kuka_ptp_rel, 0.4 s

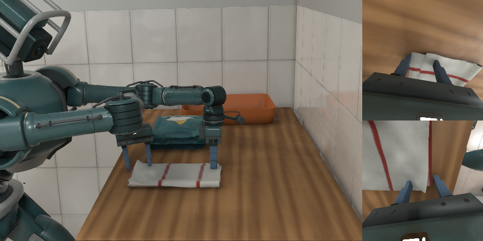R joints 95 -8 -95 94 -91 84 0, 329 136 18, 9 2 -100, -97 -21 -9, 56. L joints 80 27 -73 71 82 -95 -137, 563 151 16, -1 -9 -100, 0 -100 9, 57. Torso joints 256. Base. Camera 588 -1308 564, -8 96 -27, 100 7 -3

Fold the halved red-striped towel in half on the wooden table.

R: PTP_REL {A1 0.09, A2 -0.17, A3 -0.36, A4 0.54, A5 -0.48, A6 -0.03, A7 0.74}
R: GRIP(53.3)
L: PTP_REL {A1 -0.47, A2 0.94, A3 0.39, A4 1.00, A5 0.25, A6 0.48, A7 -0.04}
L: GRIP(47.0)
